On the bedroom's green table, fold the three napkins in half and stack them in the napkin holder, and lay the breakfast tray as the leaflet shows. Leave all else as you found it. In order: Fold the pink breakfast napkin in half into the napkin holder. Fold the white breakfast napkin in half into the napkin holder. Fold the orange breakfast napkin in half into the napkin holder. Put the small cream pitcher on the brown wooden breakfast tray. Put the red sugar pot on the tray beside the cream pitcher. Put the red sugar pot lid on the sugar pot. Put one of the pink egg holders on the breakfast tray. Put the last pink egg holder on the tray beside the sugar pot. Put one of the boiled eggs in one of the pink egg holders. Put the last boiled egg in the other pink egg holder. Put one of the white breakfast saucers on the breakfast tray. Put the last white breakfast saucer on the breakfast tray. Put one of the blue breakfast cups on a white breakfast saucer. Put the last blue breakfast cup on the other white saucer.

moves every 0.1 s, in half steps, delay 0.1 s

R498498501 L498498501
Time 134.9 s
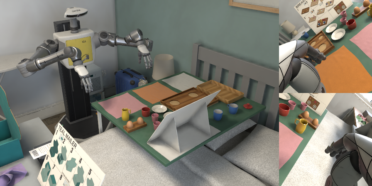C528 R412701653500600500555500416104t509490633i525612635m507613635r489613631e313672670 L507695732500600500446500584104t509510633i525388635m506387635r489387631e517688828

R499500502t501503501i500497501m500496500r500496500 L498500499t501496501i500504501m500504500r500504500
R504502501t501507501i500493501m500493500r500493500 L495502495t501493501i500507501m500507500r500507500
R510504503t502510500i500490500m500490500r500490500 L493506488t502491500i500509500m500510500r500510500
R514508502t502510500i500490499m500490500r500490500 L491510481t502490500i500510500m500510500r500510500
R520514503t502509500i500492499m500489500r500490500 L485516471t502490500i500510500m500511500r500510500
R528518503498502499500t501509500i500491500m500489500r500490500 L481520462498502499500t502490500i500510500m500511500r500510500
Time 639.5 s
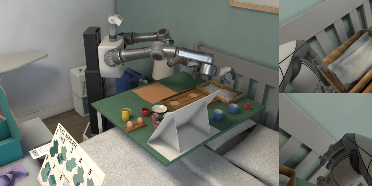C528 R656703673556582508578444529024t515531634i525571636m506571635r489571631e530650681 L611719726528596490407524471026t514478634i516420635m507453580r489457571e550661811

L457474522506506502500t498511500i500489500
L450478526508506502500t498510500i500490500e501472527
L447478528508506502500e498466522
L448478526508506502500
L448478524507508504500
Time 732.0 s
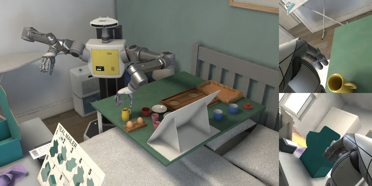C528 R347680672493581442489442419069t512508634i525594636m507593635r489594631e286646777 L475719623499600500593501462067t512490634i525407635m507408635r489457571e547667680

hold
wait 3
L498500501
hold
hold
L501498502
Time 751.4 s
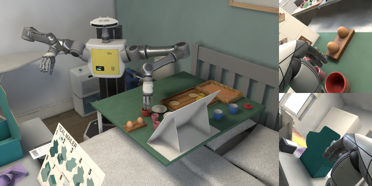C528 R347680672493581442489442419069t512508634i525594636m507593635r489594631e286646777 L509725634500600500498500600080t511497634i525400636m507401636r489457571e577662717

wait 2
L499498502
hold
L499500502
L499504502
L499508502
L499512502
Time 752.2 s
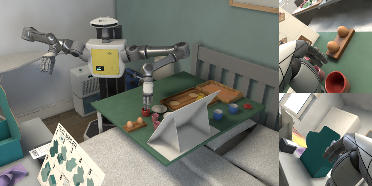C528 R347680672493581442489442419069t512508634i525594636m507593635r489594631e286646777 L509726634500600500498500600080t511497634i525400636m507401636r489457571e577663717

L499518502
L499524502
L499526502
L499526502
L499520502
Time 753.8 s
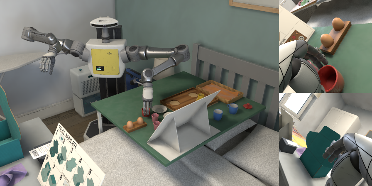C528 R347680672493581442489442419069t512508634i525594636m507593635r489594631e286646777 L508736634500600500498500600071t511493634i525406636m507408636r489457571e577667715

Lt501496500i500504500m500505500
Lt501496500i500504500m500505500
Lt501496500i500505500m500505500
Lt501496500i500505500m500505500
Lt501496500i500505500m500506500
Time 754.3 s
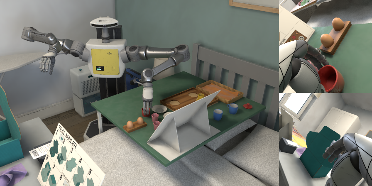C528 R347680672493581442489442419069t512508634i525594636m507593635r489594631e286646777 L508735634500600500498500600057t512487634i525413636m507416636r489457571e577667715

Lt501496500i500505500m500506500
Lt501496500i500505500m500500499
Lt500501500i500505500m500499499
Lt500499500i500501500m500502500
Lt500495500i500502500m500504500
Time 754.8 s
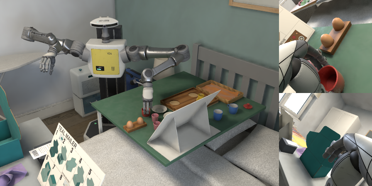C528 R347680672493581442489442419069t512508634i525594636m507593635r489594631e286646777 L508735634500600500498500600052t513486634i525418636m507418636r489457571e577667715

Lt501489499i500504499m500506499r500500497
Lt501487499i500506499m500506498
Lt501487498m500506498r500500497
Lt501487498i499506499m500507498r500500497
Lt501487498r500500497
Lt501487499r500500497
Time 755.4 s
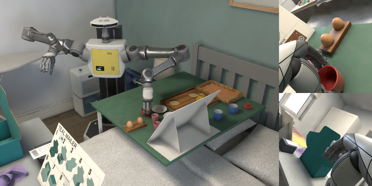C528 R347680672493581442489442419069t512508634i525594636m507593635r489594631e286646777 L508736634500600500498500600049t513484634i526419635m507419635r489456566e577667715

Lt501487499r500499497
Lt501487499r500499497
Lt501487499r500499497
Lt501487499
L501494502t501487498r500499498
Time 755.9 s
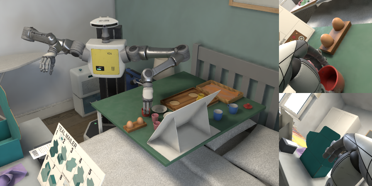C528 R347680672493581442489442419069t512508634i525594636m507593635r489594631e286646777 L508736634500600500498500600049t513485634i525419635m507419635r489455561e577667715

L501486502t501487498r500498499
L499474502t501487498
L501462502t501487499
L515456506500498500500t501487499
L531454508t501487499
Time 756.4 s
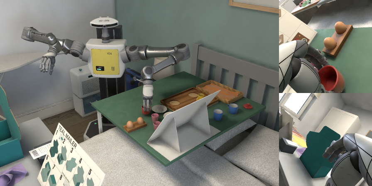C528 R347680671493581442489442419069t512508634i525594636m507593635r489594631e286646777 L510729635500600500498500600049t513485634i525419635m507419635r489453560e577664718

L546464512500496500500t501487498
L558476515500494500500t501487498
L564484515500494500500t501487498
L564486515500494500500t501487499
L562484514500494500500t501487499
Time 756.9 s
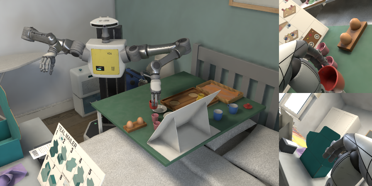C528 R347680672493581442489442419069t512508634i525594636m507593635r489594631e286646777 L525722638500600500493500600049t513484634i525419635m507419635r489453560e581658731

L562484516500494500500t501487499
L564488517500494500500t501487499
L564492517500494500500t501487498
L564494515500494500500t501487498
L564496515501494498500t501487498
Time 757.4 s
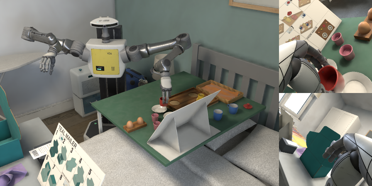C528 R347680672493581442489442419069t512508634i525594636m507593635r489594631e286646777 L542720642499600500488500599049t513484634i525419635m507419635r489453560e583653744

L564498517501494498500t501487499
L564498517500494500500t501487499
L564498517500494500500t501487499
L564500517500494500500t501487499
L564500517498494499500t501487498e500496531
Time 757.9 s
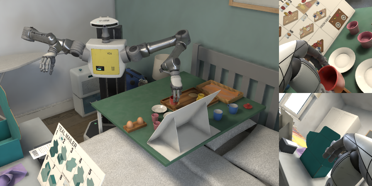C528 R347680672493581442489442419069t512508634i525594636m507593635r489594631e286646777 L559720646500600500483500598049t513484634i525419635m507419635r489453560e582649754

L564500515498494499500t501487498
L564502515500494500500t501487498
L564504517501494498500t501487499
L562502516501494498500t501487499
L562504516500494500500t501487499
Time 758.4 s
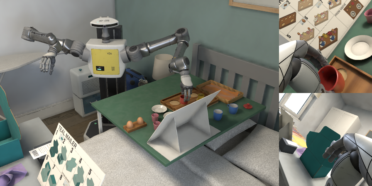C528 R348680672493581442489442419069t512508634i525594636m507593635r489594631e286646777 L577722649500600500477500597049t513484634i525419635m507419635r489453560e582648760

L564508517t501487499
L558512515500496500500t501487498
L537522510501496498500t501487498
L513530505t501487498
L501524502t501487499
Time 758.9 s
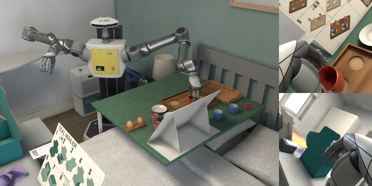C528 R348680672493581442489442419069t512508634i525594636m507593635r489594631e286646777 L589727652500600500474500597049t513484634i525419635m507419635r489453560e582648761

L498514501t501487499
Lt501487499
Lt501487499
Lt501487498
L499498502t501487498
Lt501487498
L499500502t501487499
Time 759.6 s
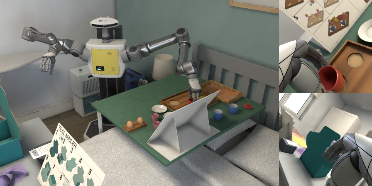C528 R348680672493581442489442419069t512508634i525594636m507593635r489594631e286646777 L589730652500600500474500597049t513484634i525419635m507419635r489453560e582648760

L497504503t501487499
L497506503t501487499
L498506501t501487498
L498504501t501487498
L499504502t501487498
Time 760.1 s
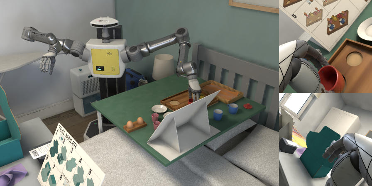C528 R348680672493581442489442419069t512508634i525594636m507593635r489594631e286646777 L588731652500600500474500597049t513484634i525419635m507419635r489453560e582648759

L499506502t501487499
L499506502t501487499
L498506501t501487499
L498506501t501487499
Lt501487498
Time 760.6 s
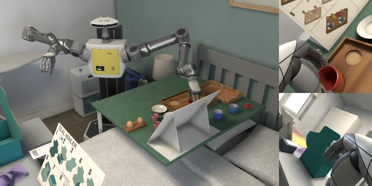C528 R348680672493581442489442419069t512508634i525594636m507593635r489594631e286646777 L588734652500600500474500597049t513484634i525419635m507419635r489453560e582649759

Lt501487499
Lt501487499
Lt501487499
L499498502t501487498
Lt501487498
Lt501487499
Lt501487499
Lt501489499i500505499m500506499
Lt500495500i500502500m500502500
Lt500500499i500499500m500499500
Lt500501500
Li500499500m500499500
Lt500501500i500499500m500499500
Lt500502500i500498500m500498500
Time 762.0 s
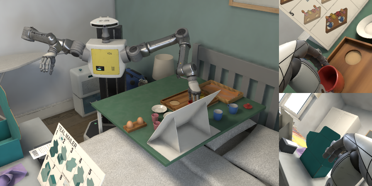C528 R347680672493581442489442419069t512508634i525594636m507593635r489594631e286646777 L588734652500600500474500597054t512487634i526417635m507417635r489453560e582649759

Lt499505500i500493500m500493500r500501502
Lt499507500i500490500m500490500r500502505
Lt499508500i500489500m500489500r500501506
Lt499504500r500501506
Lr500501505
Lr500501504
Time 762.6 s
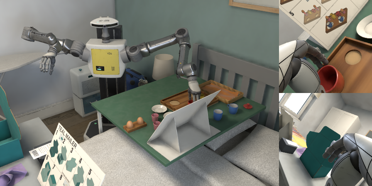C528 R347680672493581442489442419069t512508634i525594636m507593635r489594631e286646777 L588734652500600500474500597075t511495634i526404635m507404635r489455568e582649759

L499494502r500501503
L499488504
L499476504
L499462502
L502446501
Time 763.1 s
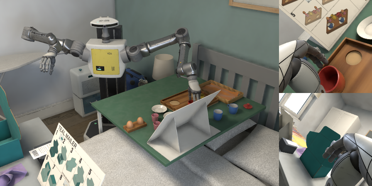C528 R348680672493581442489442419069t512508634i525594636m507593635r489594631e286646777 L588731652500600500474500597075t511495634i526404635m507404635r490457571e582648760

L504436501500498500500
L503452503
hold
L499494502
hold
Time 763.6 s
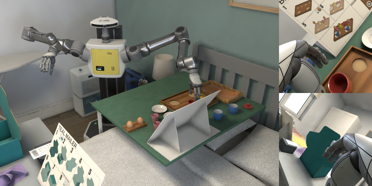C528 R347680672493581442489442419069t512508634i525594636m507593635r489594631e286646777 L589720652500600500473500596075t511495634i526404635m507404635r490457571e581647763

L499498502
hold
L510494503498496499500t500498500i500503500m500503500
L535484501497484497500t501494500i500506500m500506500
L557480503495476495500t501491500i500509500m500509500
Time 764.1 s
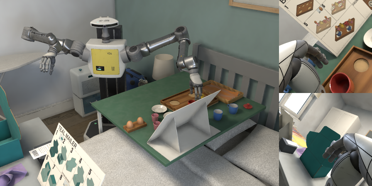C528 R347680672493581442489442419069t512508634i525594636m507593635r489594631e286646777 L593719652501600499469501595070t511493634i526407635m507407635r490457571e581646763

L567482503495474495500t502490500i500510500m500510500
L569488504495472495500t502489500i500511500m500511500
L570490502493472494500t502490500i500511500m500511500
L569490504493472494500t501491500i500505500m500505500
L569490504495472495500t500498500i500504500m500504500
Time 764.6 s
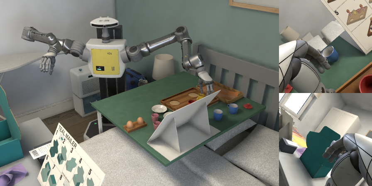C528 R348680671493581442489442419069t512508634i525594636m507593635r489594631e286646777 L612716652506600495446507584039t514477634i526422635m507422635r490457571e581646762

L569490504495472495500t500498500
L568490501495474495500i500502500
L569492504494474492500t500501500
L569496504493474494500t500499500
L569500504495476495500
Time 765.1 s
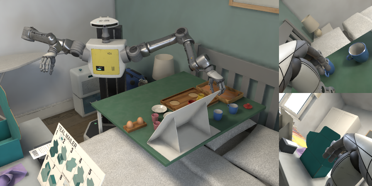C528 R348680672493581442489442419069t512508634i525594636m507593635r489594631e286646777 L631715653511599493427513567036t514476634i526424635m507424635r490457571e582648758

L569506504495478497500t500498500
L569508506493478496500
L567510505493478496500
L567512505493480494500
L567512503495480497500
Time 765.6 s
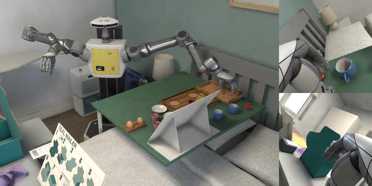C528 R348680672493581442489442419069t512508634i525594636m507593635r489594631e286646777 L650717653515598490416518551034t514475634i526424635m507424635r490457571e583652751

L569512506495478497500
L569512506493478496500
L567512505493480496500
L567512503493480496500
L567512503495478495500
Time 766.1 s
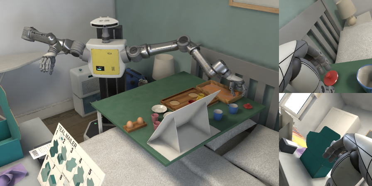C528 R348680672493581442489442419069t512508634i525594636m507593635r489594631e286646777 L669721654519598488408522532034t514475634i526424635m507424635r490457571e584660740

L567514503495478495500e494544434
L562518502495482497500
L542520497495490497500
L523524498499494496500
L511518497
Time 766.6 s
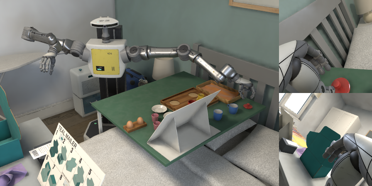C528 R348680671493581442489442419069t512508634i525594636m507593635r489594631e286646777 L683727654522597487405524519034t514475634i526424635m507424635r490457571e582671726

L504512499
hold
hold
hold
hold
hold
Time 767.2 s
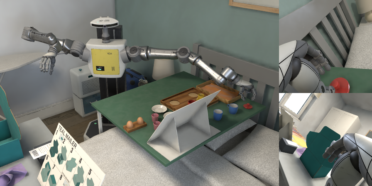C528 R348680671493581442489442419069t512508634i525594636m507593635r489594631e286646777 L684729654523597488405525519034t514475634i526424635m507424635r490457571e582674724

L498496501
hold
L496496501
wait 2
L499496504
Lt499502501i499496501m499503499
Lt498512502i497488502m498516489
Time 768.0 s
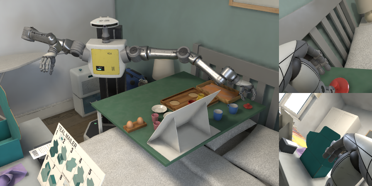C528 R348680671493581442489442419069t512508634i525594636m507593635r489594631e286646777 L684729654523597488405525519034t514475634i526424635m507424635r490457571e582673724

Lt496523501i495475501m499524471
Lt496527499i496470498m500524454
Lt497520498i495480498m502512461
Lt498513497i495492498m500501479
Lt499507498i496496499m500500492
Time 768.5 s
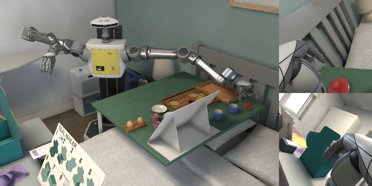C528 R348680671493581442489442419069t512508634i525594636m507593635r489594631e286646777 L684729654523597488405525519067t509505634i519390635m506453585r490457571e582673724

hold
Lm500501498
hold
Lt501495501i500506501
L498496501498500501500t501492501i500510501
L498498501t502489501i500511501
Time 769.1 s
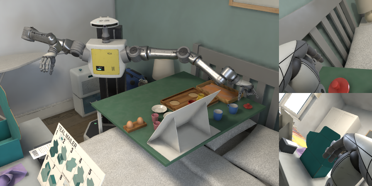C528 R348680671493581442489442419069t512508634i525594636m507593635r489594631e286646777 L684729654522597487405525519065t509505634i516394635m506453581r490457571e582673724

L499498504496498501500t502490500i500510500
L499498504495496503500t502490500i500510500
L499500502493496504500t502490500i500511500
L499502502490496506500t502490500i500511500
L499500504490496506500t502490500i500511500
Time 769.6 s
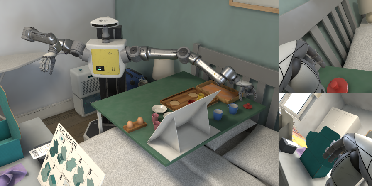C528 R348680671493581442489442419069t512508634i525594636m507593635r489594631e286646777 L684730654520596482404522515040t512489634i516412635m506453581r490457571e582674724

L501500504490494506500t502490500i500510500
L501500504490494506500t501491500i500510500
L499500504490496506500t501493500i500505500
L499500504488496505500t501493500i500505500
L499500504488494505500t499499499i500505499m500500499r500500499
